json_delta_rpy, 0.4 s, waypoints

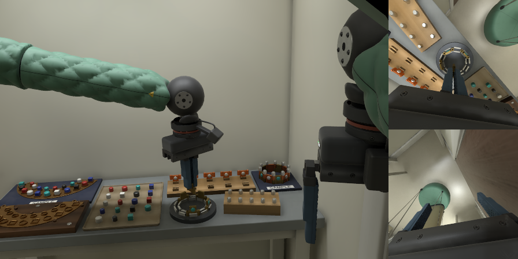R 354 -412 1018, 0 0 -100, 0 -100 0, 110. L 698 -103 894, 1 0 -100, -76 65 -1, 6. Base. Camera -13 -324 1256, 92 26 -30, 26 -96 -6

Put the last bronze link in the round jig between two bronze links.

{"right": {"position": {"x": 0.0, "y": 0.2, "z": 0.1}, "rotation": {"roll": -0.1, "pitch": 0.0, "yaw": 0.0}}, "left": {"position": {"x": -28.6, "y": 26.9, "z": -8.1}, "rotation": {"roll": 0.1, "pitch": 0.5, "yaw": -13.8}, "grip": 0.00}, "base": {"forward": 0.1, "left": 0.0, "turn_left": 0.0}}
